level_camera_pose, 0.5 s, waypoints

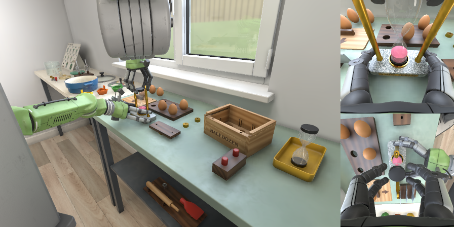R -147 246 797, 0 100 0, -75 0 -66, 42, tips 19 -29 147, 18 29 146, -18 29 146, -18 -30 146. L -160 360 792, 66 42 62, 69 0 -73, 102, tips 18 63 149, 18 -55 151, -18 -72 147, -18 80 143. Base. Camera 390, -2 43 90, 100 4 0
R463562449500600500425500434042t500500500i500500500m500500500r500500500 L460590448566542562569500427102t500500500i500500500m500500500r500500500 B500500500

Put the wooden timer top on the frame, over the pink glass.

R463558449500600500425500434043t500499500m500501500 L460590448566542562569500427087t500496501i500517501m500525506r500467509
